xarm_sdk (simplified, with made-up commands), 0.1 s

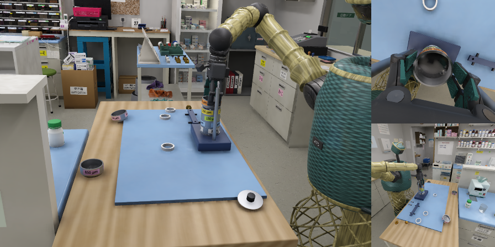R 525 -254 195, 7 0 -100, -3 -100 0, 75. Base. Camera 847 945 581, -17 -91 -37, -99 17 4
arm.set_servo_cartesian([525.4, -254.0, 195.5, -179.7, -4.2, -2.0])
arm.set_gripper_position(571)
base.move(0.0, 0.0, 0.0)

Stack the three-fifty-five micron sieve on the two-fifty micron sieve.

arm.set_servo_cartesian([523.3, -254.2, 193.2, -179.7, -4.2, -2.0])
arm.set_gripper_position(506)
